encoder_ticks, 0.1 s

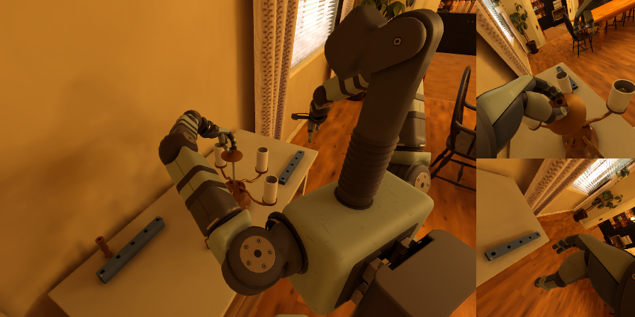R joints 154 18 9 115 43 -4 23, 503 -340 1092, 0 0 -100, 71 -71 0, 63, tips 12 1 105, 20 77 105, 5 77 105, -9 33 55. L joints 111 10 43 54 -4 -59 -38, 584 -9 1089, -42 -24 -87, -51 86 1, 16, tips 13 -25 104, 20 -52 105, 5 -54 106, -8 -36 47. Torso joints 792. Base. Camera -136 347 1642, 71 -38 -60, -49 -87 -2
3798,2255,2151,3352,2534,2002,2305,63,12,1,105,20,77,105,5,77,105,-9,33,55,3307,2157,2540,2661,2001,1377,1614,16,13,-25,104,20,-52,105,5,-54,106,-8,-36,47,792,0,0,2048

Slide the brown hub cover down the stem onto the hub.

3798,2255,2151,3352,2534,2002,2305,63,13,1,105,20,76,105,5,78,105,-9,33,56,3309,2160,2539,2667,2001,1380,1614,1,15,-41,98,19,-45,103,4,-45,102,-8,-36,47,792,0,0,2048
